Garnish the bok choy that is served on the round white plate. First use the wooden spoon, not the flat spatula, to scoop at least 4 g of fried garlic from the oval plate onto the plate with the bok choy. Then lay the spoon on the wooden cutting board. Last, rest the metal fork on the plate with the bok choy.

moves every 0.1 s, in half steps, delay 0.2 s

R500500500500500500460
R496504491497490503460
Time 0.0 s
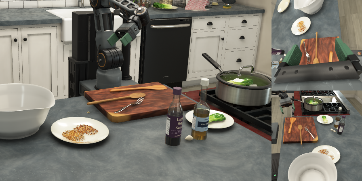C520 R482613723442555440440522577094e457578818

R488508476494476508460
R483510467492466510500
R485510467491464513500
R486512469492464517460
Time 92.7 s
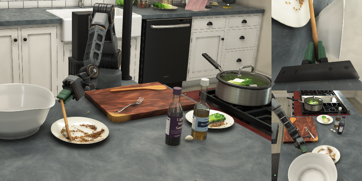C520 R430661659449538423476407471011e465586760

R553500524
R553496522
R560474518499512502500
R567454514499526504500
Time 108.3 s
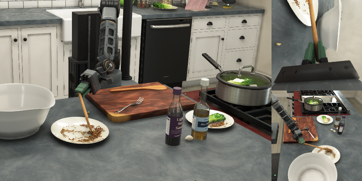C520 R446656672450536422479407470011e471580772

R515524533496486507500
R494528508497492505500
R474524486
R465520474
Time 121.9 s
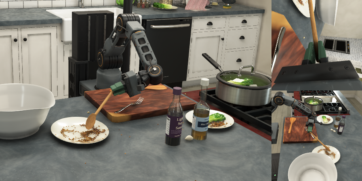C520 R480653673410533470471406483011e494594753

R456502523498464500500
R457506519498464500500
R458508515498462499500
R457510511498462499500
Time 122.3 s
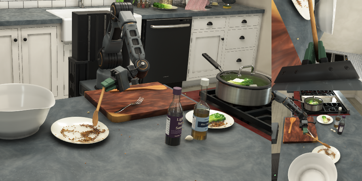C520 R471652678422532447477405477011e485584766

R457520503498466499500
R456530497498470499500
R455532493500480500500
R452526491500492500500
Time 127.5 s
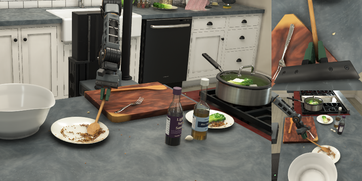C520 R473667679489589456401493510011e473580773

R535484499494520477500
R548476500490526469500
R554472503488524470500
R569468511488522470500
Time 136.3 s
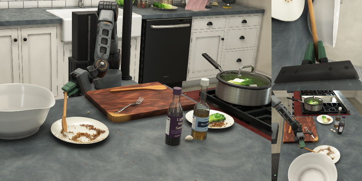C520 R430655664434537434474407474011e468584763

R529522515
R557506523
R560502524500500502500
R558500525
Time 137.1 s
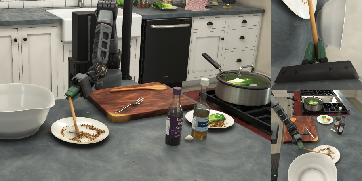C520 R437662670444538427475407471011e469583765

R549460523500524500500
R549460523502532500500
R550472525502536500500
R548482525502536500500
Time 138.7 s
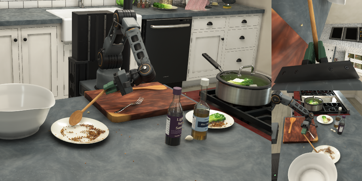C520 R474658684410543494457410496011e491593754

R498500500502500500500
hold
hold
hold
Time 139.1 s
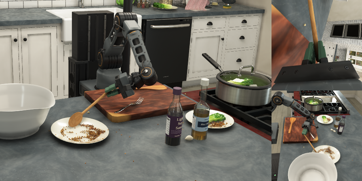C520 R475660684410543496457410498011e492595752

R517498485
R536496472502502500500
R549498465502502500500
R549500465
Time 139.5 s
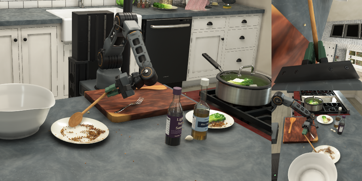C520 R476660683410543496457410498011e492595751

R549500465
R549500467
R549500467
R546502470500500498500
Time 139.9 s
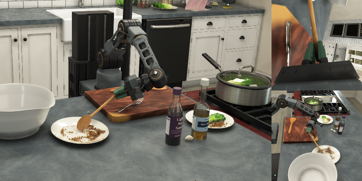C520 R486659676410543498457410498011e498603746

R530504480493504487500
R513506493483508475500
R502506500480510468500
R500508500479510466500
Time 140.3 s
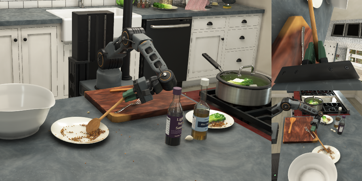C520 R495660670411545498455411501011e502610742

R504510499479510466500
R504510499481510466500
R504510499481510468500
R504510499481510466500
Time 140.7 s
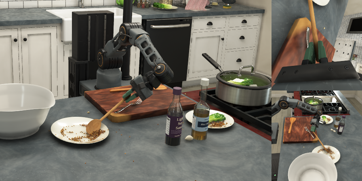C520 R495661670423564495436425518011e499605745

R506510499481510466500
R506508499481510466500
R506508499481510468500
R506506499481510468500
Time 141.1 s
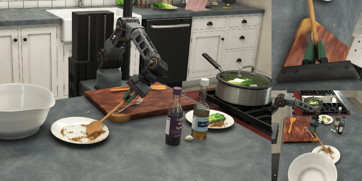C520 R496663669439579489423445533011e494599748

R508504498481510466500
R507502496481510466500
R507502496481512466500
R509500496482510469500
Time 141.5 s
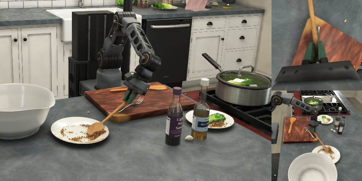C520 R498664669457588480416470546011e490593753

R506500499489506480500
hold
hold
R502498500500500498500
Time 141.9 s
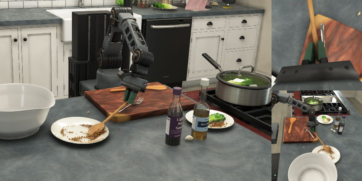C520 R499664668474592471416493554011e486589757

R505490503491504488500
R510480506482506478500
R517470512477508473500
R530468521475506473500
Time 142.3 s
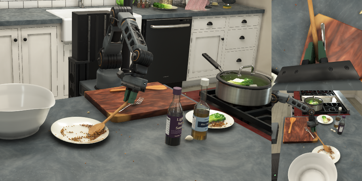C520 R500664668477592469417498555011e486588759

R553466538474502478500
R570466555477496483500
R581472566483488492500
R584480570489482499500
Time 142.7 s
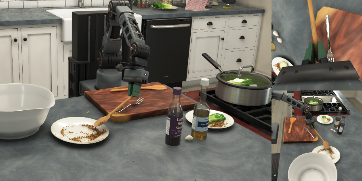C520 R506657673492588454421523556011e483582769

R582488572493476504500
R578492571495470505500
R570498565497466505500
R565500560499464504500
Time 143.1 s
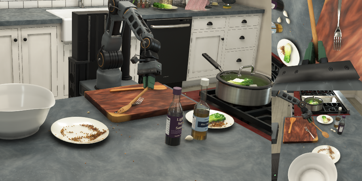C520 R523653687501583445415530544011e483578781

R559504553501462506500
R553504548501460506500
R552506543500460506500
R551506539500462508500
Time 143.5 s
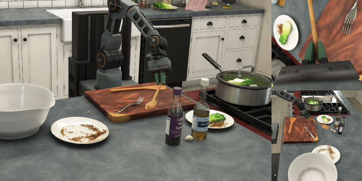C520 R535652699510583445407528524011e482577787

R552506532501462510500
R550506525501464510500
R546506517501464512500
R541504508500466516500
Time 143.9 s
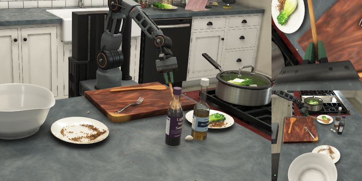C520 R547654708521584450402521494011e483577788

R537504499499466519500
R535504493497468521500
R531504486495470522500
R528502481494472524500
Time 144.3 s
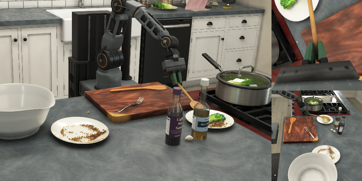C520 R556655710523587456405510470011e488578785

R523502476494472524500
R521502476492474525500
R513502484486482526500
R504500493483488529500
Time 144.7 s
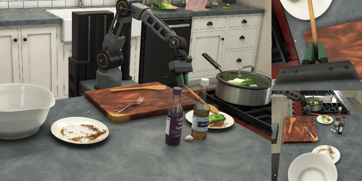C520 R562656707517589457414493450011e495581780

R502498500479492532500
R500498500480492534500
R502498500480492534500
R500498498480492534500
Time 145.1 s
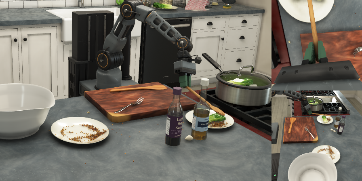C520 R564656705503586449423470444011e500583778

R500498498480490534500
R502498500480490534500
R502498500479490532500
R502498500479492532500
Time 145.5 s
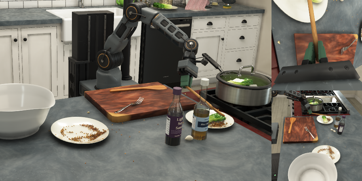C520 R564656704488578438435447445011e505586778

R500498500480492534500
R500498500480492534500
R502498500480490534500
R502496500480490534500
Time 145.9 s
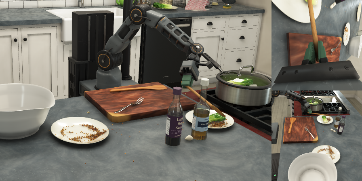C520 R564655704474562426457424452011e510589778

R502498500480490534500
R500498500481492532500
R500498500488494519500
hold
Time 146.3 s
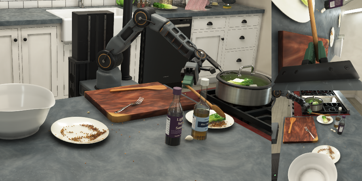C520 R565654704467543416480410462011e515592778

R500500500
hold
hold
hold
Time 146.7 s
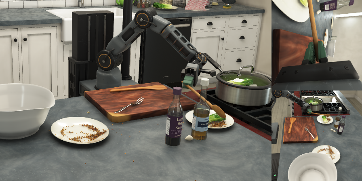C520 R565654704466535413489407466011e517593779

hold
hold
hold
hold
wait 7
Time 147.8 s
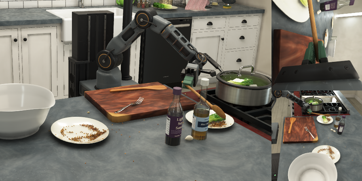C520 R565654704466536413489407466011e517593778

hold
hold
R469488500499500502500
R437476497499498502500
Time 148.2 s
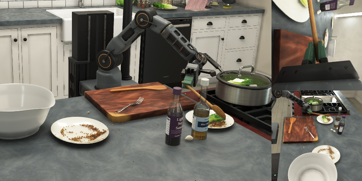C520 R565654704466536413489407466011e517593778

R407470493499498502500
R398472489
R395478483
R392484480498502500500
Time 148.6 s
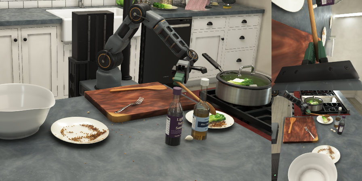C520 R551650703466534412491406467011e509587780

R391488478
R393492476498504500500
R392494472498506500500
R393498469498506500500
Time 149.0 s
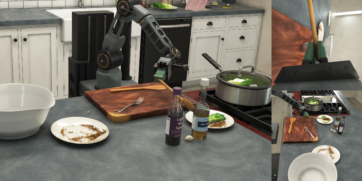C520 R529647699466533412491406468011e494580783

R395500467500508498500
R395500467499508496500
R396502464500508498500
R396502462500508498500
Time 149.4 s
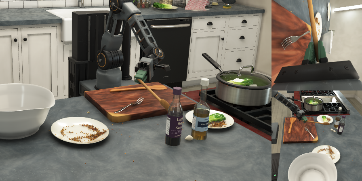C520 R507647692462533414489406469011e485577785

R397504460500510498500
R397504458499510496500
R398504456499510496500
R398504454499510496500
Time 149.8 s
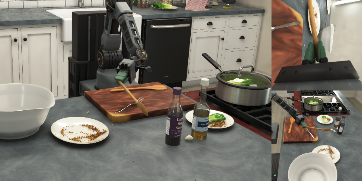C520 R485647684457533416486406470011e479577785

R399504453500510498500
R401504451500510498500
R400506449500508498500
R402508448500508498500
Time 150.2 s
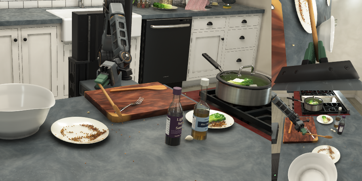C520 R464648675452534419482406471011e476577780

R402510448500508498500
R406512447500508498500
R413516450500506498500
R423520456500506500500
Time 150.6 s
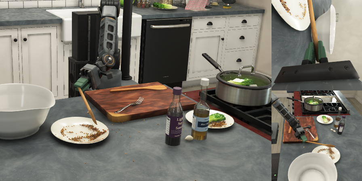C520 R443650665448535422479406471011e472580771

R439526464500506500500
R456532472500506500500
R474534480502504500500
R486532487504502499500
